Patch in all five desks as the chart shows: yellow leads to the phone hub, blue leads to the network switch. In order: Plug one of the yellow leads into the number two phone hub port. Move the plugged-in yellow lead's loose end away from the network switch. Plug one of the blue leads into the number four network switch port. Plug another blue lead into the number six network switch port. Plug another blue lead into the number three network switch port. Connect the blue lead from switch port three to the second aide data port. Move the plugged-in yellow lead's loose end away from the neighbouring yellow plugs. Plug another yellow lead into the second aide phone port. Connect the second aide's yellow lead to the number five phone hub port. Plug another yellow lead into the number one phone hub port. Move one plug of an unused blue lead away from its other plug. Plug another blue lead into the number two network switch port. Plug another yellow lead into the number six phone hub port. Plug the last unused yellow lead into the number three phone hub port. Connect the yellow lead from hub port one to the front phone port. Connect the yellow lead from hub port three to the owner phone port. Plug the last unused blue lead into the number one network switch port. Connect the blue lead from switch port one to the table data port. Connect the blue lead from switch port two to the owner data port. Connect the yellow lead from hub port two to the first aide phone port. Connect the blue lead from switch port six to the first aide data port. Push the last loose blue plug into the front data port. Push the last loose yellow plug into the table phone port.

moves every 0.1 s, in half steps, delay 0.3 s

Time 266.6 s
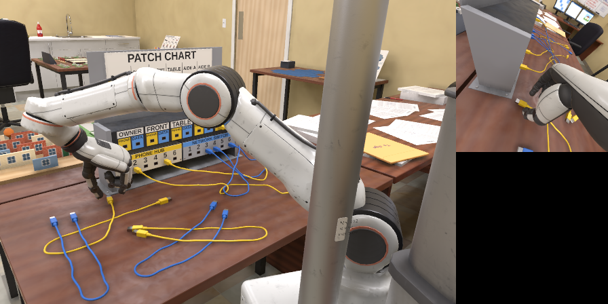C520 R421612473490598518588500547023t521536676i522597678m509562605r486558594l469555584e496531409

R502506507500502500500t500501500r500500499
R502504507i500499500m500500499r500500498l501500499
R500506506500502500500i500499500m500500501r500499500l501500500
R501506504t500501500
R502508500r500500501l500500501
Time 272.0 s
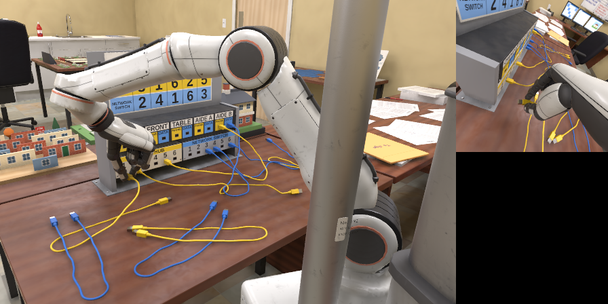C520 R440597473487598516580501560000t519549677i527577679m509564589r485561579l468560572e518510403

R495514511t509540483
R497508505t509537485i507464482l501500500
Rt508530489i505471487m500501499r500501499l501501499
Rt507523492i504478491m500501498r500501498l500501498
Rt505520494i503481493m500501499l500500499
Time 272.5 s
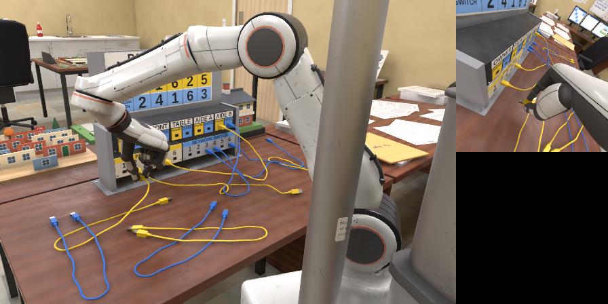C520 R444600476487598516577500564001t521548677i523577679m509564589r485561579l468560572e521508404

R497502505500502500500t504517495i502483494
R487508517501508502500t502516495i502485494m500500501r500500501l501499501
R478516532503514505500t502515496
R470520538505518505500m500499501
R472518538505516505500t502517495i503482494
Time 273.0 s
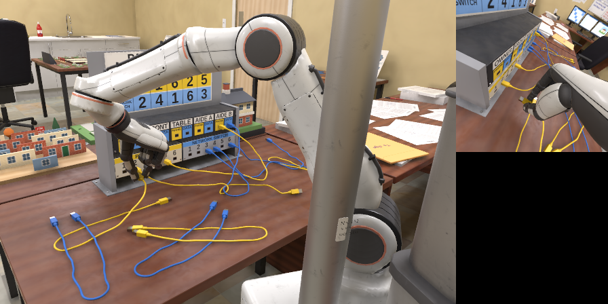C520 R442601478487598516579500562002t524548677i523578679m509565587r486562578l468560571e518510405

R475510533503510505500t502520494i503481493
R482502524t502522493i504479492
R488500516t502524492i504478491
R496498509t502526491i504476490
Rt502522493i503479492
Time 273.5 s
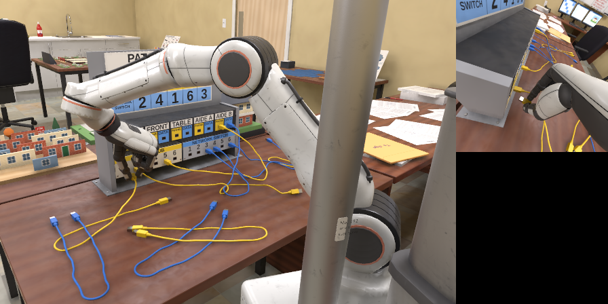C520 R434605488486597520585502552002t523548677i524577679m510564588r486562579l468559572e509519411

Rt501515496i502486495
Rt501512497i502489496
Ri501488496
hold
hold
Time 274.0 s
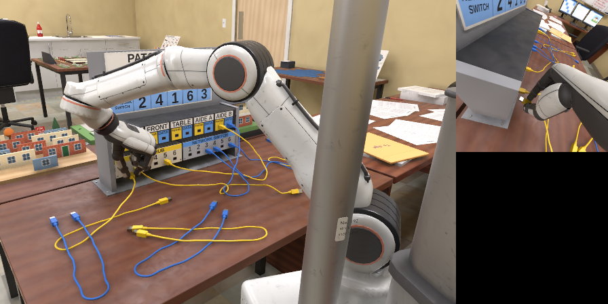C520 R434605489486597521585502552002t523547677i523578679m510564588r486562579l468559572e508520412

hold
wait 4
R495498505500484500500t500512497
R487498509500470500500
R491498510500478500500t500514496i502487495
R496498507t501516495i503484494
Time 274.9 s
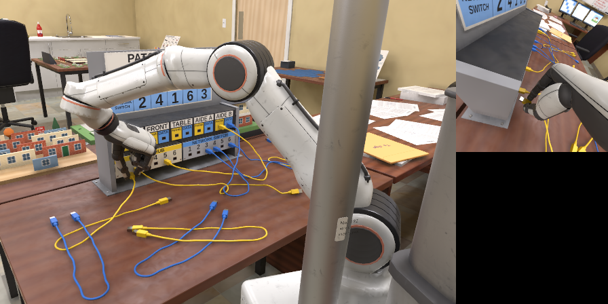C520 R433605489485597520583502556002t523547677i523578679m510564588r486562579l468559572e509519412

R497498505t500514496i502486495
R497498503t500512496i502488496
R500498502
R500498502
hold
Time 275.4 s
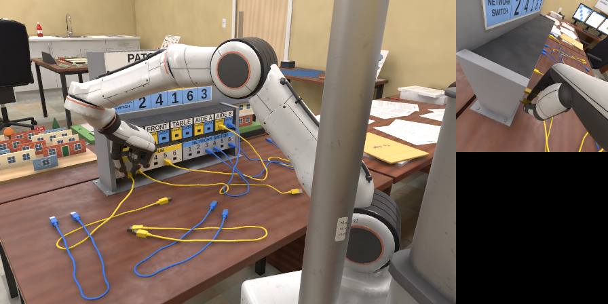C520 R431605491483597518577502564002t522547677i523578679m510564588r486562579l468559572e510518412

hold
Rt501515496i502486495
Rt502517495i503483494
Rt502520494i503480492m500500501l501500501
R500496500501502502500t502522493i504478491
R500496502t502525492i504476490
hold
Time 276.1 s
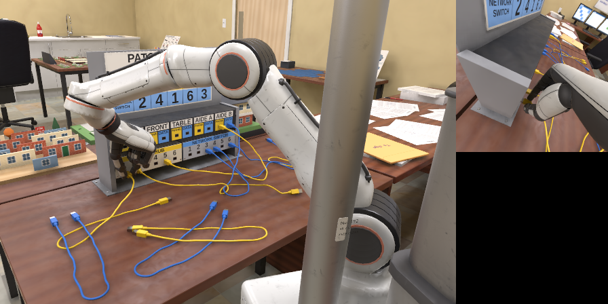C520 R430605491483597518577502564002t521547677i523577678m510564589r486562579l468559572e509519412

R500498500500500500500
R500498500t503524492
hold
Rt504528490i505473488
R500498502500502500500t504531489i506470487
R497498503500504500500
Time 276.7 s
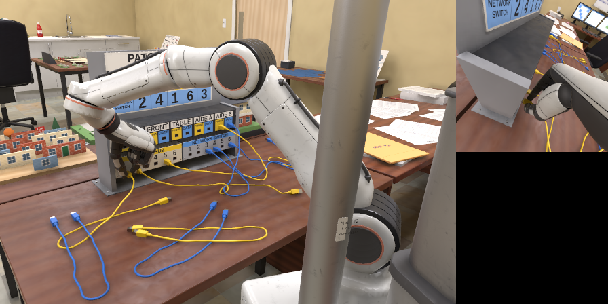C520 R430605492483597519578502563002t521548677i523577678m510564589r486562579l469560572e509519412

R495498505500506500500i505469486
R495498505503506503500t505531489
R500500502512502509500
R503500497519500515500
R503500497514500512500
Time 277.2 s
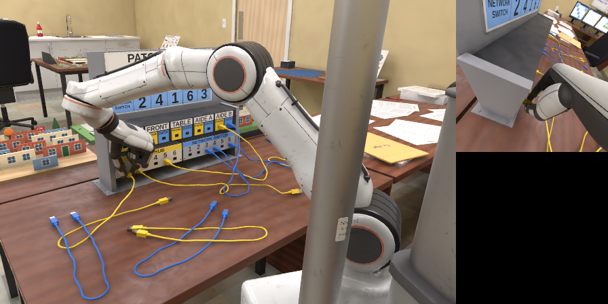C520 R430605492483597519580502560001t520549677i523577679m510564589r486562579l469560572e507521413

R500498500505500505500
hold
hold
R502498499t503515495i502484494
R507498498t500501500i500499500
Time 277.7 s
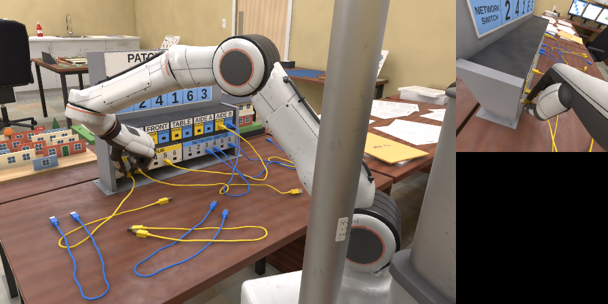C520 R430605492477593528580502559001t520549677i524578679m510564589r486562579l469560572e511517410

Rt500499500i500501500
Rt499499500i500502500
R508500494500498500500t500499499i500502499
R511502490500496500500t500499500i500503500
R511504488500496500500t500495500i498512500m500498504r500497504l501498504
R509504490500496498500t501495500i498513500m500499505r500498504l500498504
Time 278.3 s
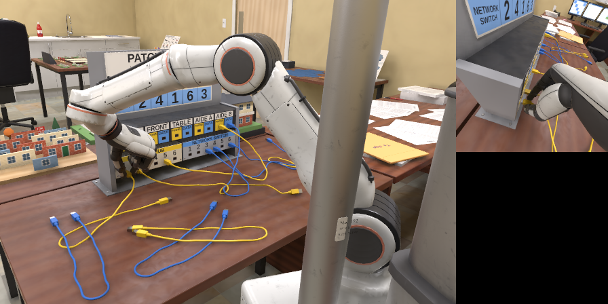C520 R431606492476593528580502560005t520545677i524579678m510564589r486562579l469560572e512516410

R509504490500496498500t501497499i497512499m499498511r500497509l501497508
R511502490t501502500i498510500m499500507r500499505l500499505
R510502494500498500500i498509501l501500505
Rt500503500m500500503r500500503l501500502
Ri498506502m500500503l501500502
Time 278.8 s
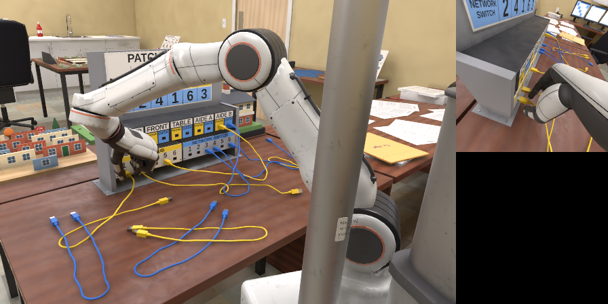C520 R433607489476593528578501563012t521541676i522588676m509562599r486558587l469556580e514514408

Rm500500503r500500503l500500502
Rm500500503r500500503l500500502
Rm500500503
Rt500504500i500499501r500499503l501499502
Ri500498501l501499501
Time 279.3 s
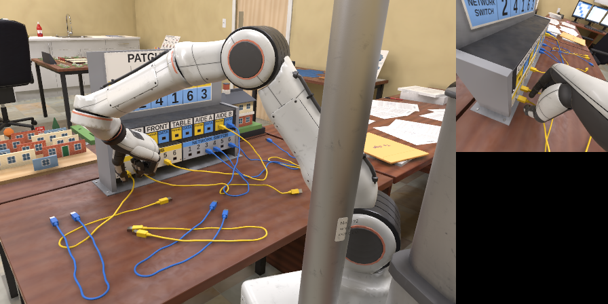C520 R433607488476593528577501564010t521544676i522590677m509562603r486558592l469556583e514513408

Rt500504500i500497500
Rt500504500i500495500
Rt500504500i501495500
Rt500504500
Rt500498500i501495500
Ri500495500
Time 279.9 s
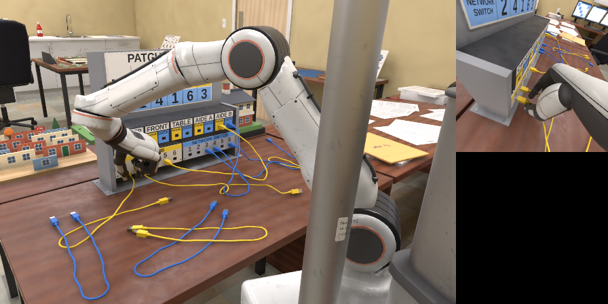C520 R433607489476593528577501563003t521549677i522585678m509562605r486557594l470555585e514513408

Ri500495500
Ri500495500
Rt500501500
Rt501511497i502490496m500500499r500500498l500500499
Rt500503500i500497500m500500501r500499500l501500500
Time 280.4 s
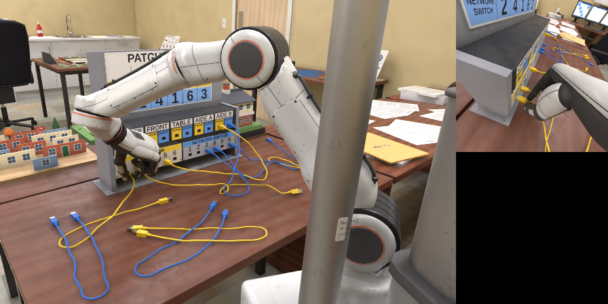C520 R433607489476593528577501563000t521548677i523578678m509562605r486557594l470555585e514513408

Rt501506498i501494498m499500500
Rt502520493i504479491m500500497r500500497l500501498
Rt504537485i507462481m500499495r500500496l501500496
R500498500t505544482i508459478m500500495r500500496l501500496
R498498501t505541482m500500495r500500496l501501496
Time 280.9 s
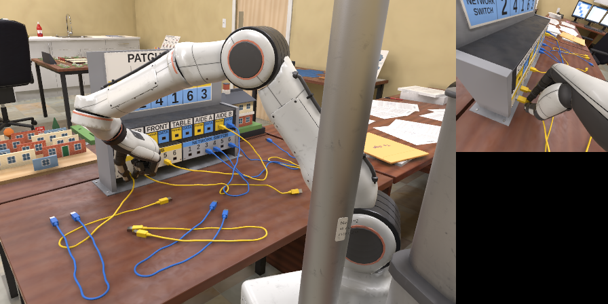C520 R433607489476593528577501563000t522550676i524572678m509562604r486557593l470556584e514513408

R495496503m500500496r500500496l501501496
R495494503t505539482m500500496r500501496
R492494506m500500496r500501496l500501497
R490494508m500500496r499501496l500501497
R487494509i509456477m500500496r499501496l500501497
